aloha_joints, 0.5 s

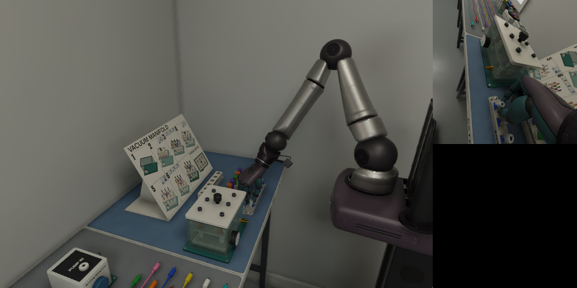R joints 40 39 42 126 56 10 -120, 426 84 46, 0 0 -100, 55 83 0, 3, tips 15 33 124, 16 57 125, 7 44 73, -10 41 65, -21 39 58. Torso joints 721. Base. Camera 112 912 643, 44 -81 -39, -88 -48 -1
[0.702, 0.684, 0.735, 2.207, 0.982, 0.168, -2.100, 0.03, 0.015, 0.033, 0.124, 0.016, 0.057, 0.125, 0.007, 0.044, 0.073, -0.010, 0.041, 0.065, -0.021, 0.039, 0.058, 0.721, 0.000, 0.000, 0.000]

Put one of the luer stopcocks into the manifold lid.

[0.563, 0.416, 0.611, 2.177, 0.894, 0.393, -1.823, 0.00, 0.016, 0.041, 0.121, 0.018, 0.049, 0.122, 0.007, 0.044, 0.067, -0.010, 0.041, 0.059, -0.020, 0.039, 0.054, 0.721, 0.000, 0.000, 0.000]
